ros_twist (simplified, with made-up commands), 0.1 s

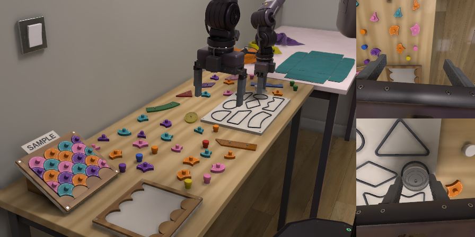R 359 -226 46, -1 0 -100, -21 -98 0, 49. L 464 409 235, 0 -1 -100, -93 36 0, 110. Base. Camera 354 1403 609, 19 -89 -40, -98 -22 1

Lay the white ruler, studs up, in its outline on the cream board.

right_twist: {linear: {x: -0.003, y: 0.005, z: -0.067}, angular: {x: -0.01, y: -0.07, z: 0.01}}
right_gripper: {position: 0.039}
left_twist: {linear: {x: 0.000, y: 0.000, z: 0.000}, angular: {x: 0.00, y: 0.00, z: 0.00}}
left_gripper: {position: 0.110}
cmd_vel: {linear: {x: 0.000, y: 0.000}, angular: {z: 0.00}}
